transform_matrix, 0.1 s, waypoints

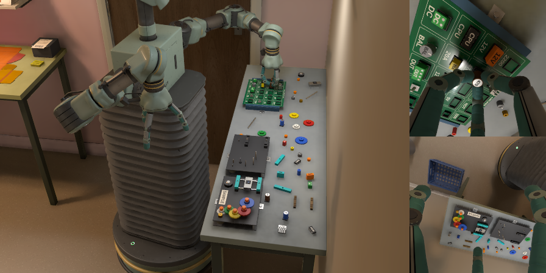R 285 -443 321, 0 0 -100, 0 100 0, 142, tips 0 -82 147, 71 41 147, -71 41 147. L 411 405 49, 2 1 -100, 27 96 1, 13, tips 0 14 146, 13 -7 146, -12 -7 147. Base. Camera 905 -1489 1164, -33 74 -59, 92 38 -4
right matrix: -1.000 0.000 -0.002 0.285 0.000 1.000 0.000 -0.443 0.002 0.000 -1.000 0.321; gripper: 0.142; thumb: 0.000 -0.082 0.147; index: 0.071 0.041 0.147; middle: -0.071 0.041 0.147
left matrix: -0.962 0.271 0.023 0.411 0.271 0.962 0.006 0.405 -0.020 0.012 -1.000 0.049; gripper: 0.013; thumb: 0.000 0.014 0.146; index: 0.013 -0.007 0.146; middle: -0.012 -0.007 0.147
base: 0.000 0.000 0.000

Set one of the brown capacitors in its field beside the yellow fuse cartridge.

right matrix: -1.000 0.000 -0.001 0.285 0.000 1.000 0.000 -0.443 0.001 0.000 -1.000 0.321
left matrix: -0.964 0.265 0.017 0.411 0.266 0.964 0.014 0.406 -0.013 0.018 -1.000 0.049; gripper: 0.000; middle: -0.011 -0.006 0.146
base: 0.000 0.000 -0.001
